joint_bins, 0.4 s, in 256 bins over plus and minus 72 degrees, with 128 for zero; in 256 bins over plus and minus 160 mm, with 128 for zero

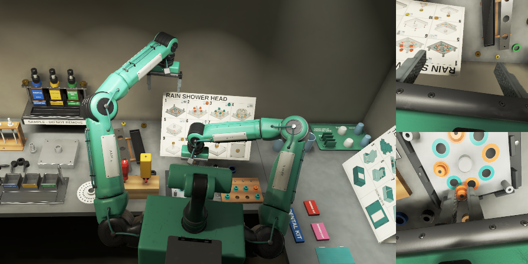R joints 124 15 -111 110 -61 71 -97, 459 9 75, 0 -1 -100, 0 100 -1, 16. L joints 140 16 -127 60 139 -101 33, 643 164 351, 0 0 -100, 0 100 0, 110. Torso joints 476. Base. Camera -611 53 1306, 73 -3 -69, 5 -99 9

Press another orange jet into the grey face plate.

125 124 128 124 127 127 129 1 128 128 128 128 128 128 128 255 128 128 128 128
